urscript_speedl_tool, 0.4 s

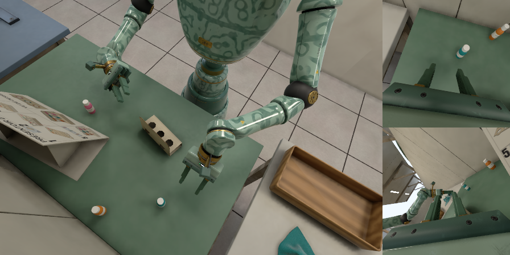R -190 585 406, 42 -11 -90, -64 67 -38, 28. L 50 655 119, -34 79 -51, -83 0 55, 51. Base. Camera 761, 7 89 44, 100 -8 0

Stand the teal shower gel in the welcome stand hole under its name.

speedl(in_tool([0.024, 0.007, -0.023, -0.10, 0.22, 0.40]), a=5) # right
rq_move(183) # right
speedl(in_tool([0.044, 0.081, 0.043, -0.09, 0.29, 0.09]), a=5) # left
rq_move(137) # left
set_base([0.000, 0.000, 0.000])
